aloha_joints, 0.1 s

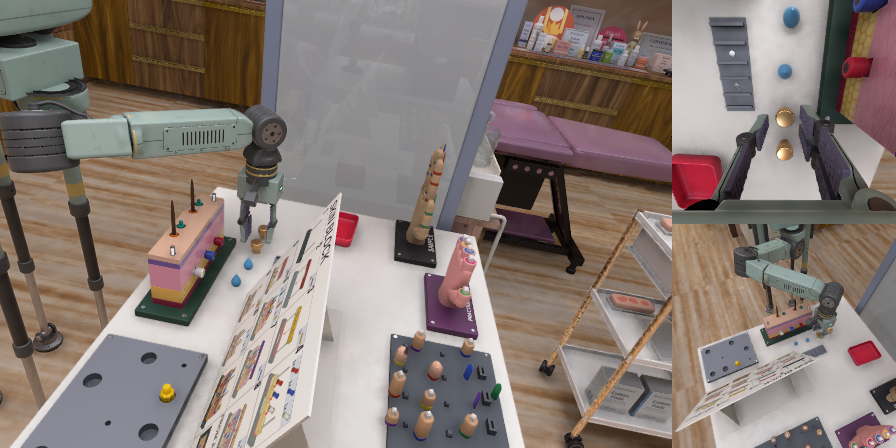R joints 57 110 -87 104 -70 89 132, 709 -24 53, 0 0 -100, -100 -9 0, 39. Torso joints 553. Camera 986 -801 622, -12 84 -53, 96 23 14
[0.998, 1.920, -1.510, 1.810, -1.219, 1.545, 2.299, 0.33, 0.553]

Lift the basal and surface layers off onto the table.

[1.002, 1.922, -1.419, 1.754, -1.198, 1.649, 2.274, 0.39, 0.553]
